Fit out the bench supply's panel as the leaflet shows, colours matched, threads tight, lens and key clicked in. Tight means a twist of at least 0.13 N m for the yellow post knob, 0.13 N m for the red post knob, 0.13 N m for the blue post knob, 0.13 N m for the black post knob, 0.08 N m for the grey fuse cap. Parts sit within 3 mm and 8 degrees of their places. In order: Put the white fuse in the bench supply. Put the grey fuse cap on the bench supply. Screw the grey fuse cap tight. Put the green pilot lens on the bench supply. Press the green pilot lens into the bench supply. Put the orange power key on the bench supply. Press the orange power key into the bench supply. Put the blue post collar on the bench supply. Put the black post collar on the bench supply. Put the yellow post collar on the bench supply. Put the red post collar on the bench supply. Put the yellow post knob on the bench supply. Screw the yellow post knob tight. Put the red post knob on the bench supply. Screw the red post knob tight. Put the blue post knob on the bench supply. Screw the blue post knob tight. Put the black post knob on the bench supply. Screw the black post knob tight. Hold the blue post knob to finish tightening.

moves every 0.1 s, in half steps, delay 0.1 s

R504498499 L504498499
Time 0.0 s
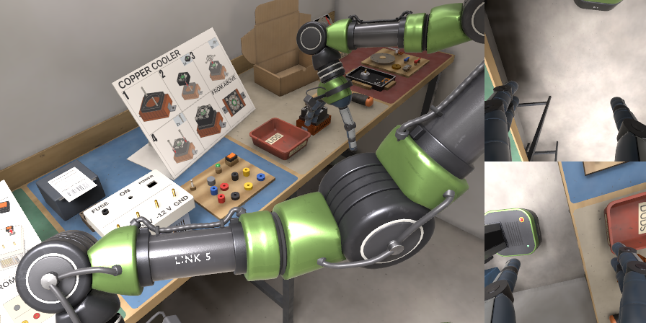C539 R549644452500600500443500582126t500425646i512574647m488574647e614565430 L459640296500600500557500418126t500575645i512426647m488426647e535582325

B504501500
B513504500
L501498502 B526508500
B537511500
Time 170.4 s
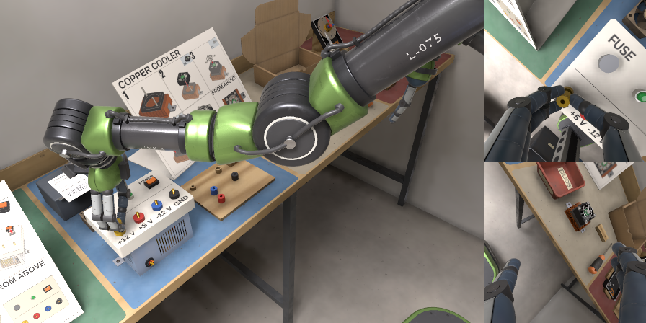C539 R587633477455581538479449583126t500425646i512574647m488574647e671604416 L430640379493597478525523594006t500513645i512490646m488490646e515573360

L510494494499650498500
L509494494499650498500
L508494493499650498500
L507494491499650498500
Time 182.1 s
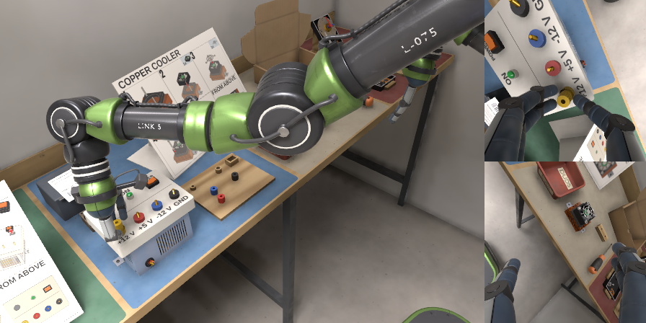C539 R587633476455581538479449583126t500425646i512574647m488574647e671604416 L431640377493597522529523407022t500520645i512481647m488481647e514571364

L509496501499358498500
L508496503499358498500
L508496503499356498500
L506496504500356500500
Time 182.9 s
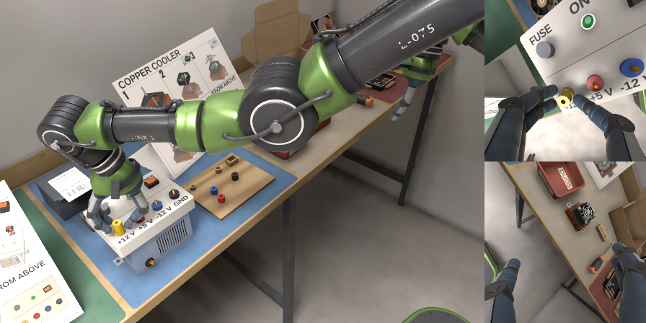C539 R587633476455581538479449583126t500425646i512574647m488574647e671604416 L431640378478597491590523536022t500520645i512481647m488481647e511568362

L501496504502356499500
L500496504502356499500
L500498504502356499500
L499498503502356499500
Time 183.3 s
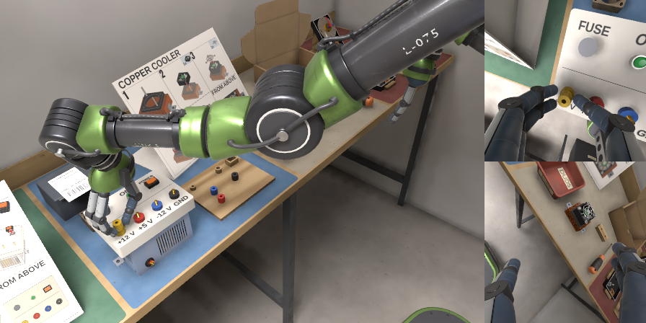C539 R587633476455581538479449583126t500425646i512574647m488574647e671604416 L430640379491597479540523589022t500520645i512481647m488481647e514571361

L498496501503356501500
L499498498501356502500
L497496499501358502500
L499498498501358502500
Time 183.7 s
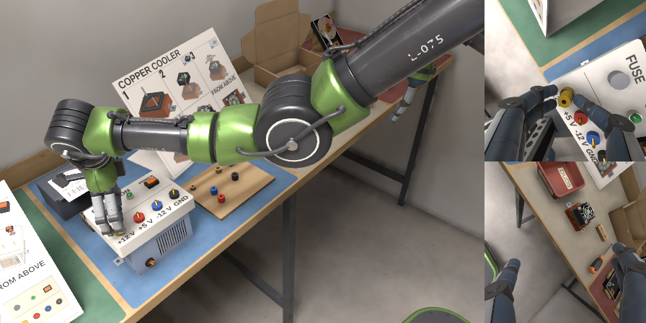C539 R587633476455581538479449583126t500425646i512574647m488574647e671604416 L430640378506597478475523594022t500520645i512481647m488481647e516574360

L499498498501358502500
L499498498501364502500
L497496499501400502500
L500496500501442502500
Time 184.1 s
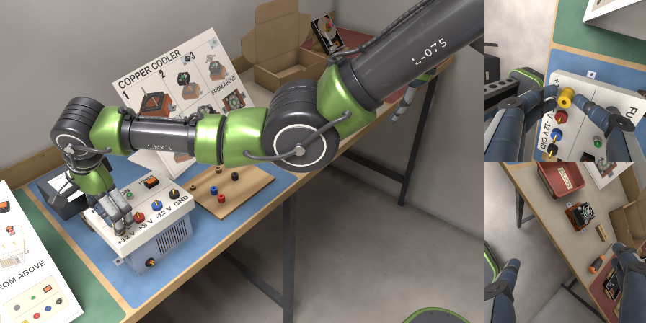C539 R587633476455581538479449583126t500425646i512574647m488574647e671604416 L430640378521597489414523546022t500520645i512481647m488481647e519577361

hold
hold
hold
hold
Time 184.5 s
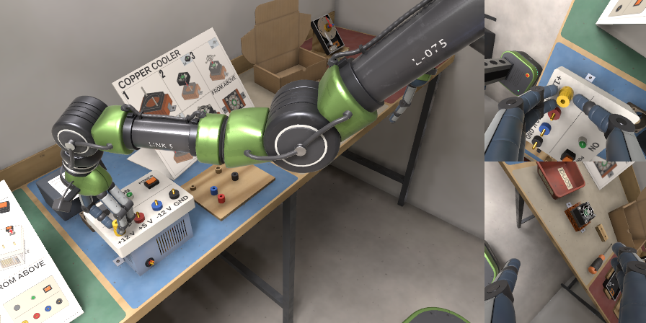C539 R587633476455581538479449583126t500425646i512574647m488574647e671604416 L430640378521597492410523537022t500520645i512481647m488481647e519577361

Lt500496500i500504500m500505500
L503498501500504500500t500495500i500505500m500506500
L503498501500508500500t500495500i500505500m500506500
L503498501501512502500t500495500i500505500m500506499
L504498500501524502500t500495500i500505500m500506499
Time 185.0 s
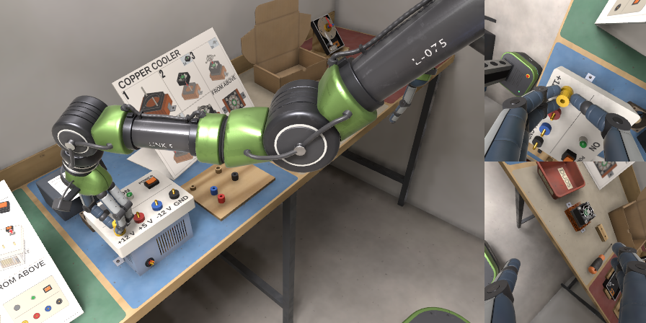C539 R587633476455581538479449583126t500425646i512574647m488574647e671604416 L429640378521597491411523540011t500515646i512486647m488487647e519577361

L504498500501536502500t500499500i500505500m500501500
L504498500500556500500t500495498i500503498m500504498
L505498502500570500500t500487493i500509495m500511495
L505498502500580500500t500478489i500515493m500516493
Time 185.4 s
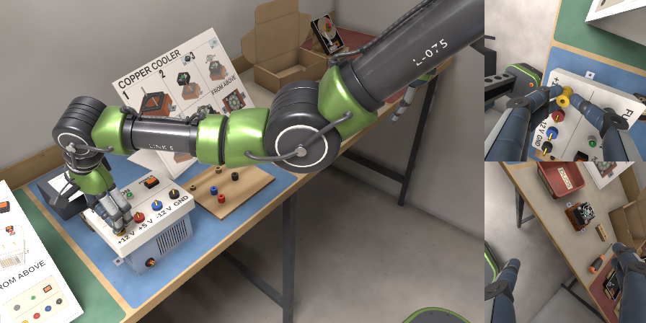C539 R587633476455581538479449583126t500425646i512574647m488574647e671604416 L430640379518597486423522560007t500513645i512489646m488489646e519577361

L507496501500584500500t500478488i500516493m500517492
L507496501500582500500
L509494501500576500500
L508494499500572500500t500480490
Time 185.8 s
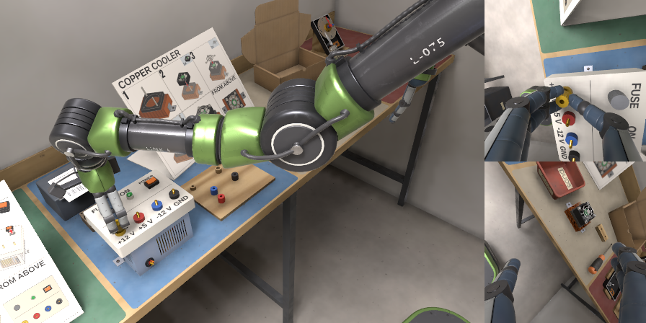C539 R587633477455581538479449583126t500425646i512574647m488574647e671604416 L430641379510597479457523587005t500512644i512490646m488490646e518576360

L508494499500570500500
L508494499500568500500
L508494499500568500500
L508494499500568500500
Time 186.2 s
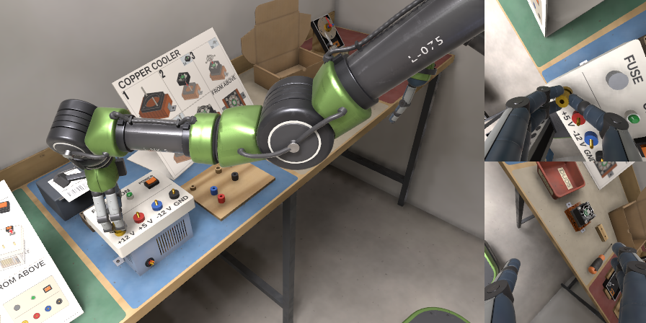C539 R587633477455581538479449583126t500425646i512574647m488574647e671604416 L430641379501597477492523597005t500512644i512489646m488490646e516575360

L507494497500568500500
L507494497500568500500
L507494497499568498500
L507494497499568498500
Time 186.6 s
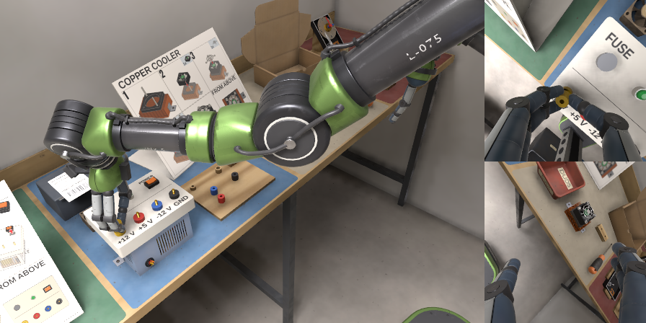C539 R587633477455581538479449583126t500425646i512574647m488574647e671604416 L431641379494597478523523595005t500512644i512489646m488490646e515573360

L507494497499568498500
L507494495500568500500
L507494495500568500500
L507494495500568500500
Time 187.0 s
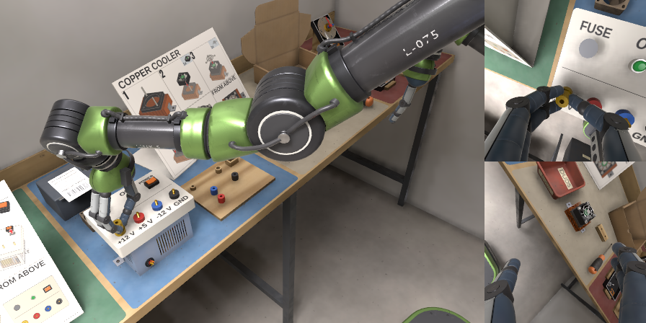C539 R587633477455581538479449583126t500425646i512574647m488574647e671604416 L431641379487597482556523580005t500512644i512489646m488490646e514571361

L507494495500568500500
L507494495500568500500
L505494496500568500500
L505494496498570501500
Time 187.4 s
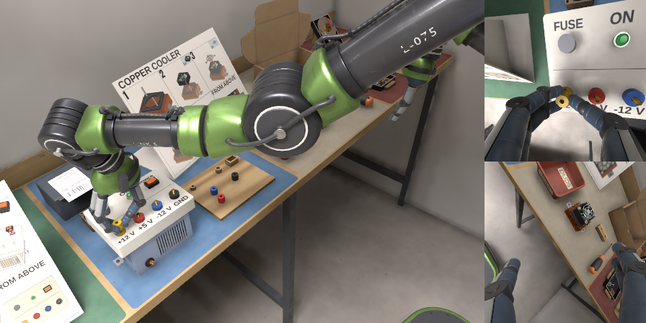C539 R587633477455581538479449583126t500425646i512574647m488574647e671604416 L431641379480597489583522551005t500512644i512489646m488490646e512570361

L505494496498570501500i500516492
L504494494498570501500
L504494494500568500500
L504494494500568500500
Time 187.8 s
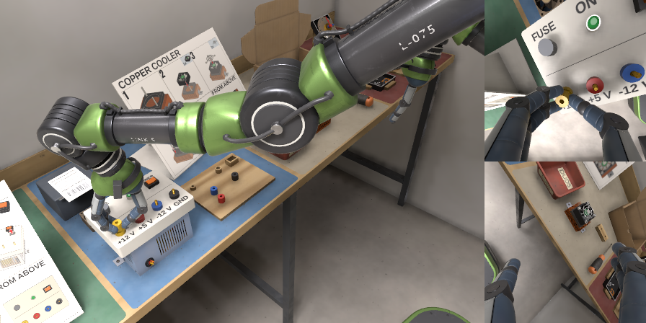C539 R587633477455581538479449583126t500425646i512574647m488574647e671604416 L431641378477597497596523517005t500512644i512489646m488490646e511568362

L504494494498568501500
L502494495498570501500
L502494495498568501500i500518491m500515493
L502494495498556501500i500517492m500515493
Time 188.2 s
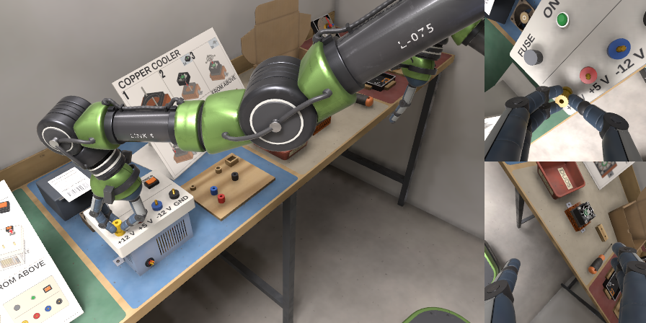C539 R587633476455581538479449583126t500425646i512574647m488574647e671604416 L431641378478597505596523481005t500511644i512488646m488492645e511568363

L501494497498542501500
L502496499500530500500
L503496501500526500500
L503496501500524500500
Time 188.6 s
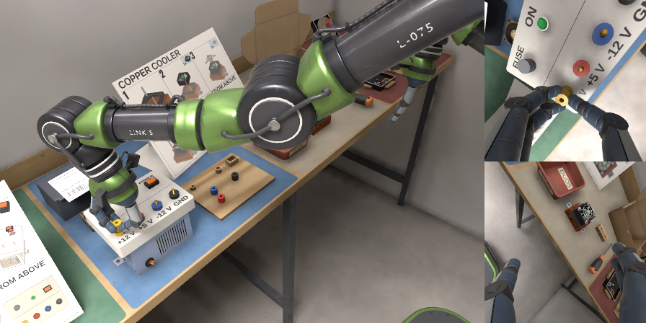C539 R587633476455581538479449583126t500425646i512574647m488574647e671604416 L431641377479597509590522463003t500511644i512487647m488494645e511568363

L503494501500526500500
L502494499501536502500
L502496499501550502500
L502496499499560503500i500519491m500509495
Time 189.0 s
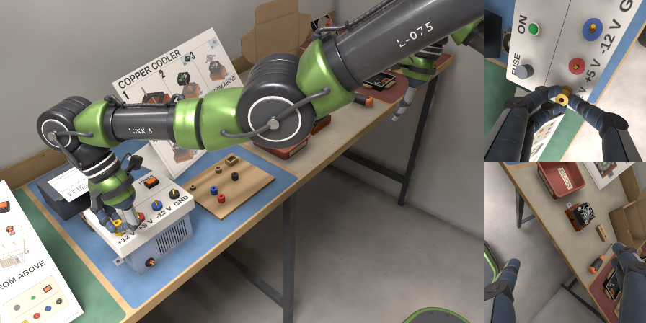C539 R587633476455581538479449583126t500425646i512574647m488574647e671604416 L431641377481598512584522450002t500511644i512487647m488496644e511567363

L502496499498564501500
L503496501498556501500
L503496501500544500500i500521490m500506497
L503496503501532502500
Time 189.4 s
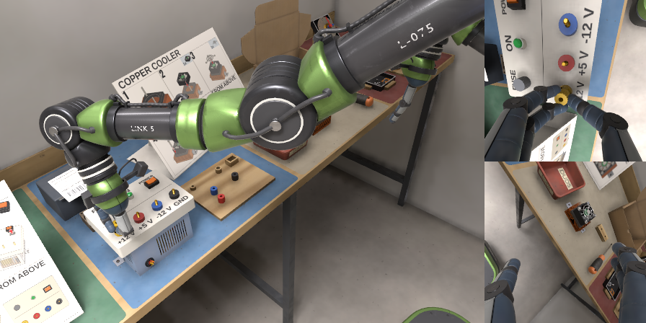C539 R587633476455581538479449583126t500425646i512574647m488574647e671604416 L431641376486598517562522425001t500510643i512485647m488498643e512568364

L503494503501526502500
L506494504501524502500
L506496504500526500500i500524489m500503498
L506496504500538500500
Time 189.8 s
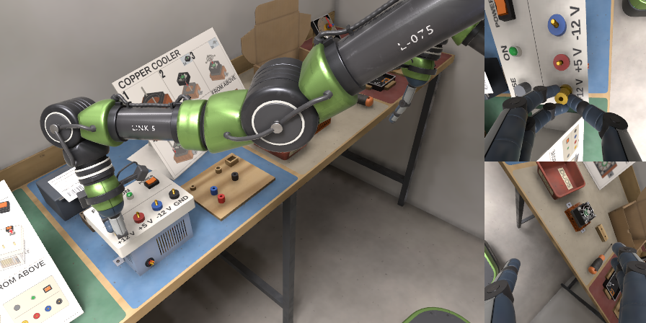C539 R587633476455581538479449583126t500425646i512574647m488574647e671604416 L430641376488597519553522418001t500510643i512484647m488499643e512569364

L503496503500552500500
L503496503501562502500m500502500
L503496503501568502500
L503496503501570502500
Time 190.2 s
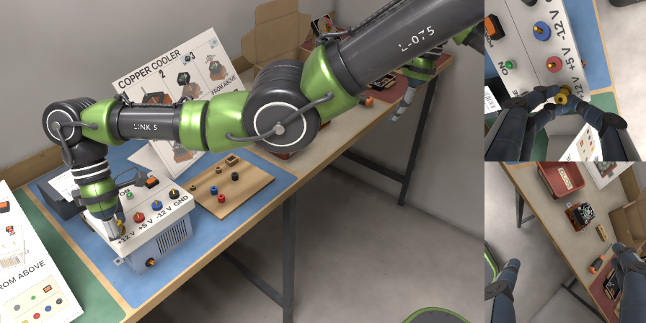C539 R587633476455581538479449583126t500425646i512574647m488574647e671604416 L430641376494597521530522407000t500509643i512485647m488500642e513570364

L504496505500570500500t500482491i500525488
L504496500500500500500i500526488m500498501
hold
hold
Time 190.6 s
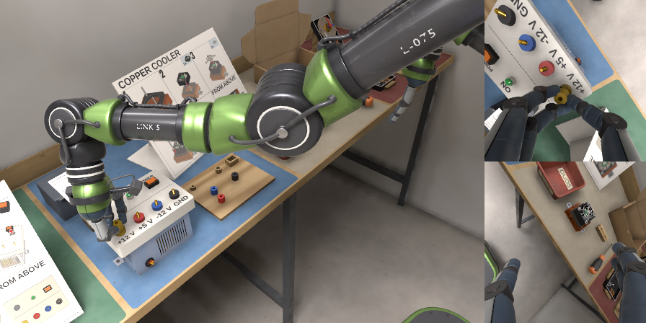C539 R587633476455581538479449583126t500425646i512574647m488574647e671604416 L430640376498597522512522403000t500508643i512485647m488501642e514571364

hold
hold
L503496503501500502500
L504498505501512502500i500527487m500498502
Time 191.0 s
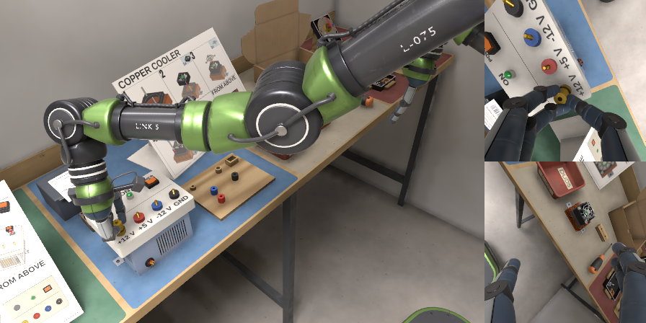C539 R587633476455581538479449583126t500425646i512574647m488574647e671604416 L430640376497598522516522404000t500508643i512485647m488501642e513570364

L506498509501524502500
L506498509501540502500
L505498507500552500500
L505498507500562500500i500527486m500495502
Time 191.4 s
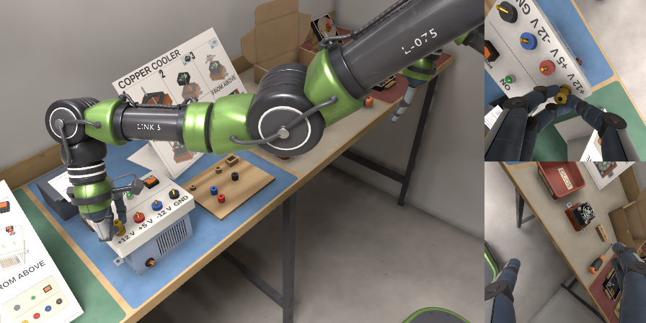C539 R587633476455581538478449583126t500425646i512574647m488574647e671604416 L430640376499597522504522403000t500509643i512485647m488502642e514571364

L504496500500490500500
Lt500482490m500493503
hold
hold
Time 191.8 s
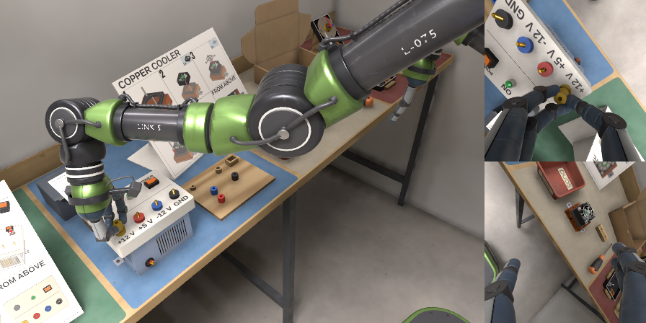C539 R587633476455581538479449583126t500425646i512574647m488574647e671604416 L430640376500597522502522403000t500508643i512484648m488502642e514572364

hold
L503496503501508502500
L503496503501516502500
L501496504501522502500t500483491i500528485m500494503
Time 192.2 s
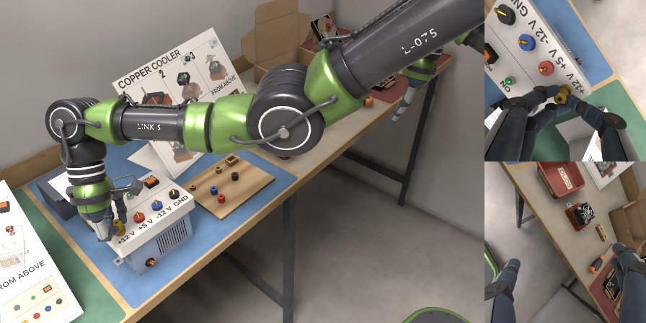C539 R587633476455581538479449583126t500425646i512574647m488574647e671604416 L430640376499597522503522403000t500508643i512484648m488501642e514571364

L501496504500524500500
L501496504500526500500
L501496504500526500500i500529484m500492504
L504496500500498500500
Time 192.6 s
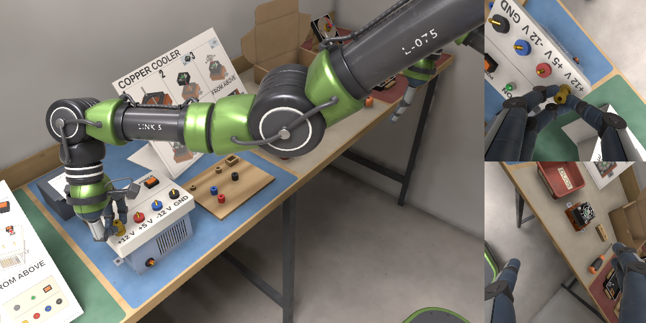C539 R587633476455581538479449583126t500425646i512574647m488574647e671604416 L429640376502598522489522403000t500508643i512484648m488502642e515572364

hold
hold
hold
hold
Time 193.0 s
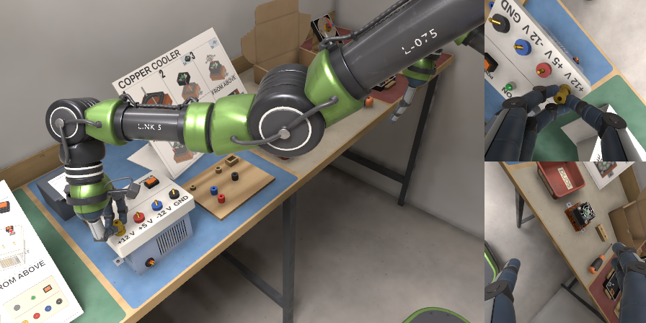C539 R587633476455581538479449583126t500425646i512574647m488574647e671604416 L429640376501598522494522403000t500508643i512484648m488502642e514572364

L506498504t500486493i500526487
L509498507501498502500t500494498i500512496m500497502
L509498507501488502500t500501500i500499500m500499500
L511498506502472499500t500502500i500498500m500498500
L511500506502438499500t500502500i500497500m500495501
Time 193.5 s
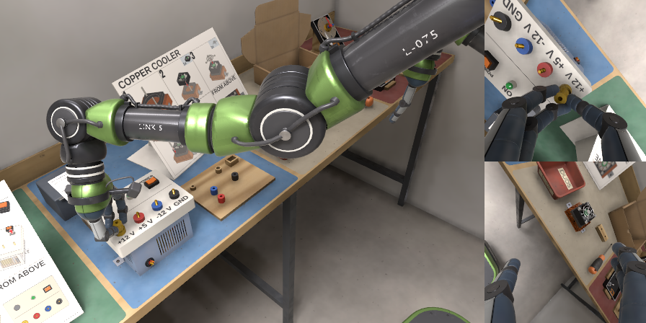C539 R587633476455581538479449583126t500425646i512574647m488574647e671604416 L430640376499597522499522403001t500511644i512482648m488503642e515572364

L513500506502402499500t500503500i500496500m500493501
L513500506500376500500t500508500i500495499m500481503
L515498505499362498500t500510501i500498499m500476505
L513498506501358497500t500511501i500500499m500473505
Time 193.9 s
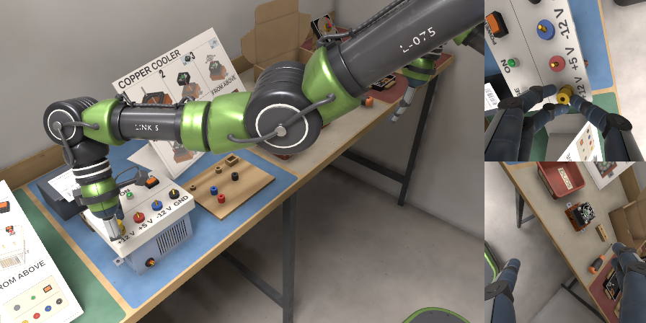C539 R587633476455581538479449583126t500425646i512574647m488574647e671604416 L430640377489597521544524413012t500516644i512479647m488496642e513570364

L512496504501356497500t500504502m500480504
L510498503501358497500t500500501i500501500m500496501
L507496501501358497500i500501500m500504501
L505498502501358497500m500507500
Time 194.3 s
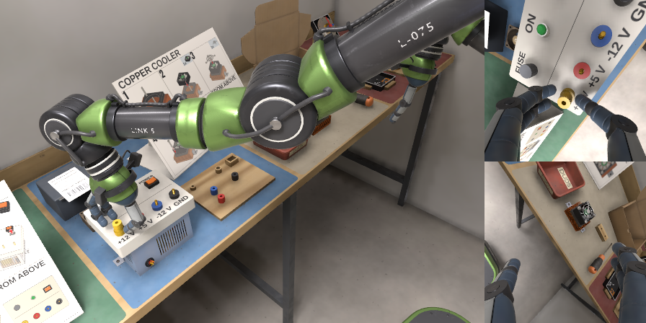C539 R587633477455581538479449583126t500425646i512574647m488574647e671604416 L431640378478597508592524468028t500522645i512479647m488474647e511568363

L505498502501356497500
L504496505502356499500
L504496505502356499500
L502496506502358499500
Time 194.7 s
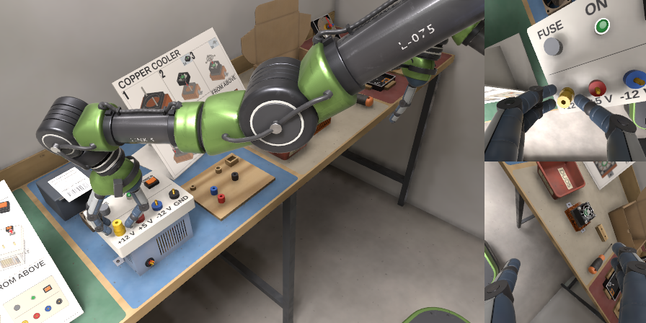C539 R587633476455581538479449583126t500425646i512574647m488574647e671604416 L431641378479597490588523542025t500521645i512480647m488480647e511568362

L501496504502358499500
L501498502502358499500
L499496503502364499500
L501492502502400499500
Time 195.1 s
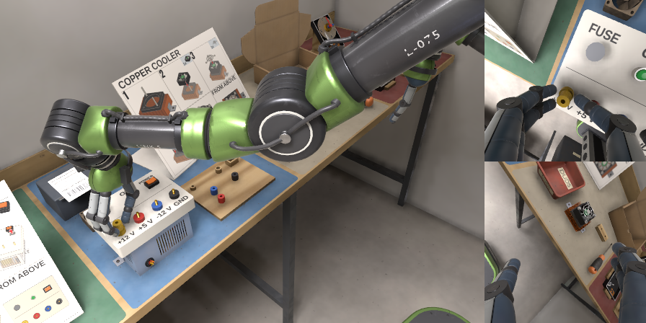C539 R587633476455581538479449583126t500425646i512574647m488574647e671604416 L430640379492597478534523591024t500521645i512480647m488480647e514571361

L503484501502442499500
L504470500501476502500
L506460504
L525466518501498502500
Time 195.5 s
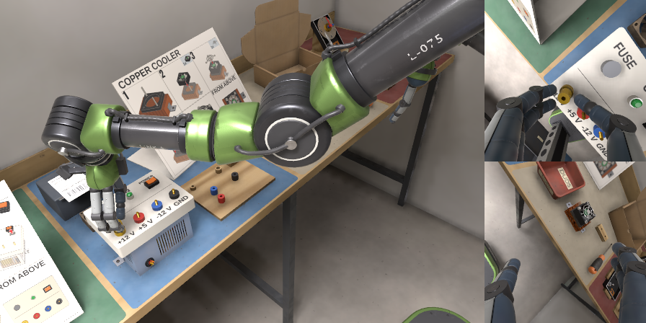C539 R587633476455581538479449583126t500425646i512574647m488574647e671604416 L430637379499597478501522597024t500521645i512480647m488480647e516574360

L546478540504500500500
L574490565
L592496584506502500500
L605498596508502499500
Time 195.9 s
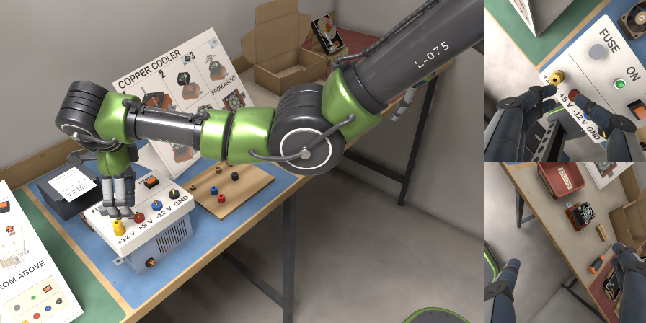C539 R587633476455581538479449583126t500425646i512574647m488574647e671604416 L439635387499598480501520598024t500521645i512480647m488480647e524581363

L611502600508500499500
L613508603510500498500
L613516603510500498500
L610530602511500500500
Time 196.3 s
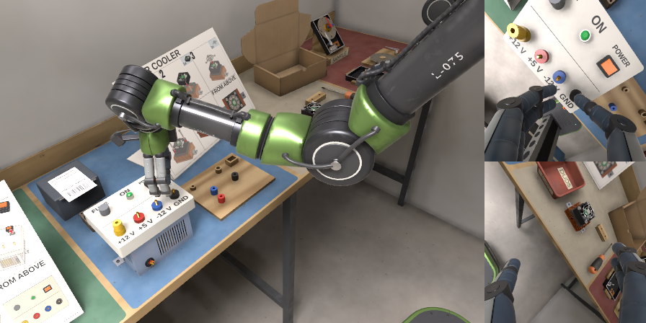C539 R587633477455581538479449583126t500425646i512574647m488574647e671604416 L456636403499599484501516599024t500521645i512480647m488480647e537590366

L609544599509500501500
L599566592509500501500
L589582581508502499500
L567594559510502498500
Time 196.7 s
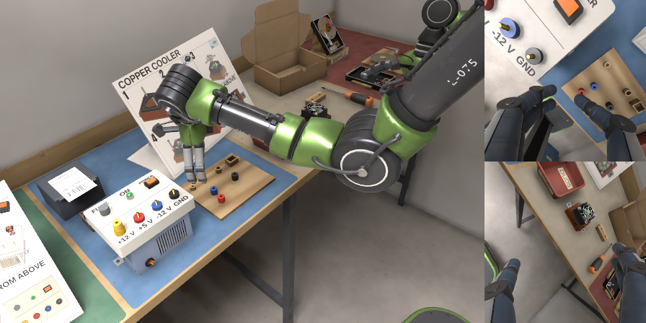C539 R587633476455581538479449583126t500425646i512574647m488574647e671604416 L470643417499599488501512599024t500521645i512480647m488480647e546594367

L548594539511500500500
L528582521509500501500
L517566510509500501500
L508540503
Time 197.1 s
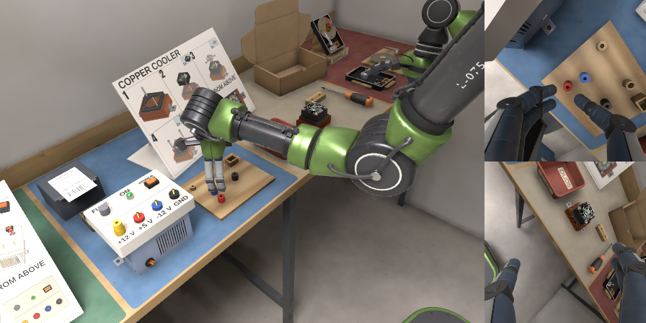C539 R587633477455581538479449583126t500425646i512574647m488574647e671604416 L477657423500600493502507600024t500521645i512480647m488480647e552597367

L504520500
hold
hold
hold
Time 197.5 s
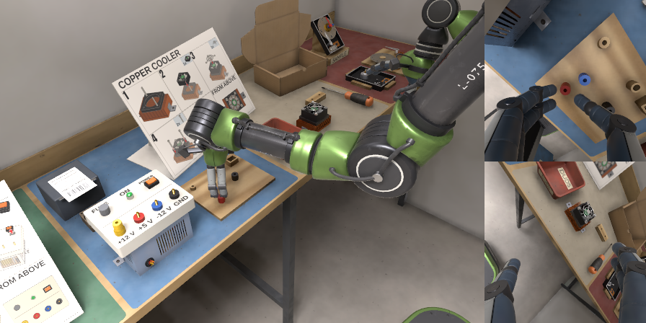C539 R587633477455581538479449583126t500425646i512574647m488574647e671604416 L478661424500600495502505600024t500521645i512480647m488480647e553597367

L502498499
hold
L500498500
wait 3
L500508500
L501516502
L501526502
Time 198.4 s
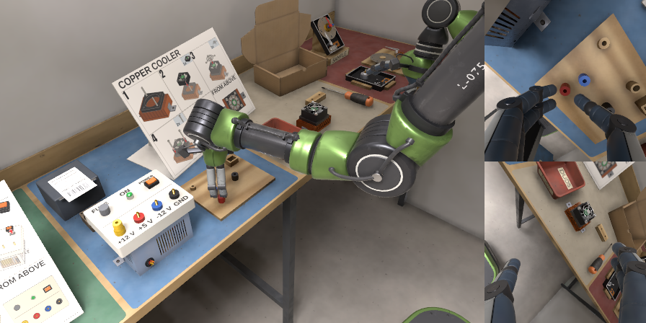C539 R587633477455581538479449583126t500425646i512574647m488574647e671604416 L477662424500600495502505600024t500521645i512480647m488480647e552597367

L503528501
L502528499
L502524499
L502518499
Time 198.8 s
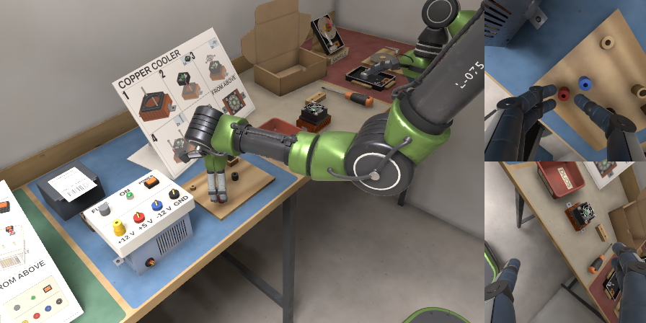C539 R587633477455581538479449583126t500425646i512574647m488574647e671604416 L477667424500600495502505600024t500521645i512480647m488480647e552597368

L504514499
hold
hold
hold
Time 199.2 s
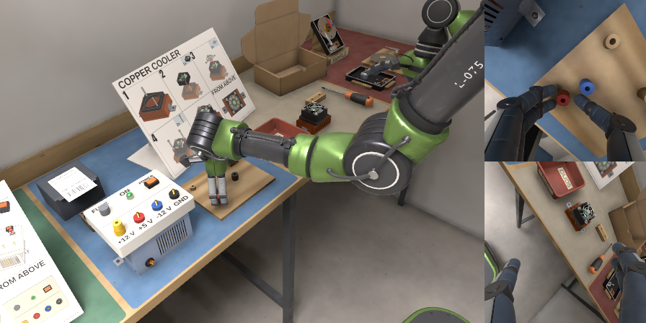C539 R587633477455581538479449583126t500425646i512574647m488574647e671604416 L477669424500600495502505600024t500521645i512480647m488480647e551596368

hold
L502498499t500496500i500505500m500505500
Lt500495500
Lt500495500i500505500m500506500
Lt500495500i500506500m500506500
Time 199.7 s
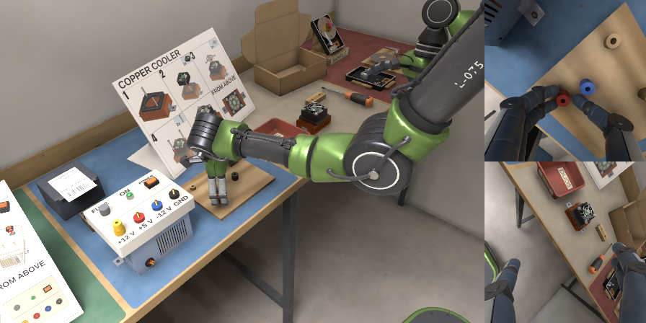C539 R587633477455581538479449583126t500425646i512574647m488574647e671604416 L477669424500600495502505600016t500517645i512484647m488485647e551596368

Lt500495500i500505500m500506500
Lt500495500i500506500m500506500
Lt500499499i500501499m500502499
Lt500495498i500505498m500504498
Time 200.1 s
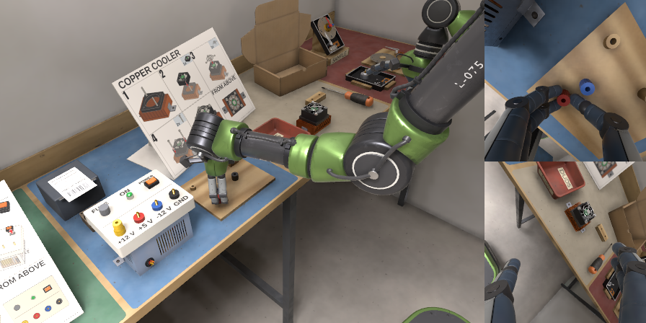C539 R587633477455581538479449583126t500425646i512574647m488574647e671604416 L477669424500600495502505600009t500514646i512487647m488489647e551596368

Lt500490495i500508496m500507496
Lt500487494i500510496m500509496
hold
Li500510496
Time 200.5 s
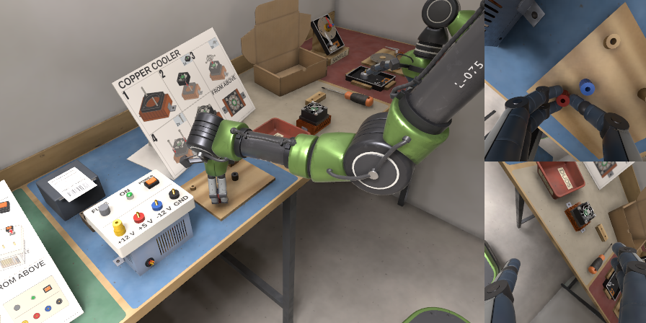C539 R587633477455581538479449583126t500425646i512574647m488574647e671604416 L477669424500600495502505600006t500512644i512488646m488490646e551596368

Lt500490496m500508497
hold
Li500511496
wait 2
R502494499 L502494499
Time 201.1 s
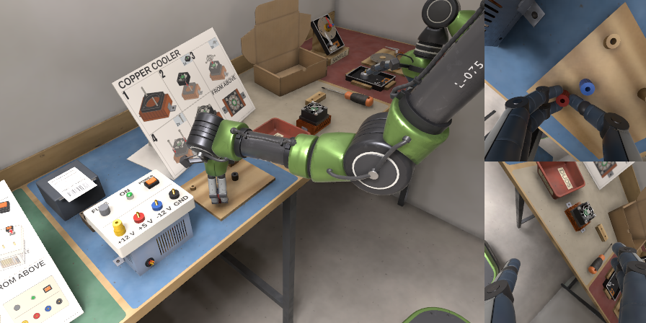C539 R587633477455581538479449583126t500425646i512574647m488574647e671604416 L477669424500600495502505600005t500512644i512488646m488491646e551596368

R502480499e498482501 L502480499e497480503
R502462499e498464501 L502462499e497462503
R502446499e498448501 L502444499t500492497i500510496m500505498e497446503
R504442499e498442501 L502440499t500494498i500508497m500503499e497440503
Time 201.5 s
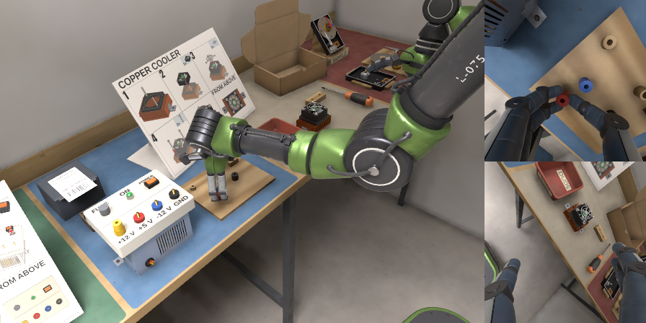C539 R587629477455581538479449583126t500425646i512574647m488574647e671602416 L477666424500600495502505600005t500512644i512488647m488491646e551595368

R504448499e500446500 L504446499e497444503
R504464499e500462500 L504464499e497460503
Lm500505498
L502492499
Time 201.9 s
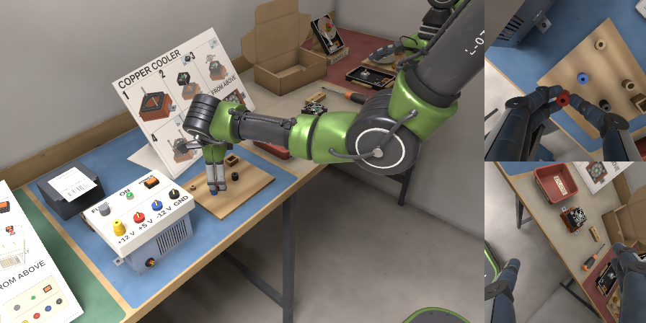C539 R587622476455581538479449583126t500425646i512574647m488574647e671594416 L477658424500600495502505600006t500513644i512488647m488490646e551586368

hold
hold
Lt500492497i500509496
hold
